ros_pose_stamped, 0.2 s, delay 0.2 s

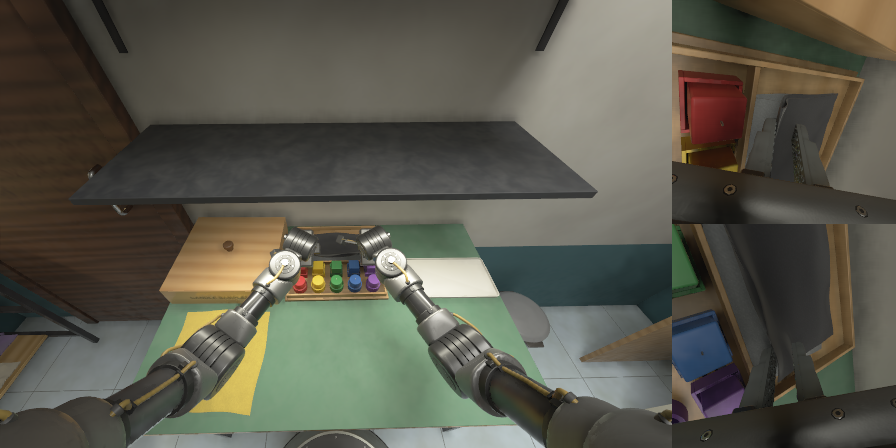R 669 -95 831, 54 2 -84, 84 2 54, 19. L 664 95 830, 54 1 -84, 84 1 54, 19. Base. Head 0 46. Camera 132 0 1515, 70 0 -72, 0 -100 0
right_pose: {position: {x: 0.6692, y: -0.0950, z: 0.8308}, orientation: {x: 0.671, y: 0.686, z: 0.204, w: 0.196}}
right_gripper: {position: 0.0185}
left_pose: {position: {x: 0.6644, y: 0.0951, z: 0.8301}, orientation: {x: 0.673, y: 0.684, z: 0.202, w: 0.196}}
left_gripper: {position: 0.0185}
base: {forward: 0.0000, left: 0.0000, turn_left: 0.000}
head: {pan: 0.001, tilt: 0.800}

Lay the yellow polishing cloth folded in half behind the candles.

right_pose: {position: {x: 0.6606, y: -0.0948, z: 0.8618}, orientation: {x: 0.671, y: 0.686, z: 0.204, w: 0.196}}
left_pose: {position: {x: 0.6561, y: 0.0952, z: 0.8612}, orientation: {x: 0.673, y: 0.684, z: 0.202, w: 0.196}}
base: {forward: 0.0002, left: 0.0000, turn_left: 0.001}
head: {pan: 0.001, tilt: 0.801}
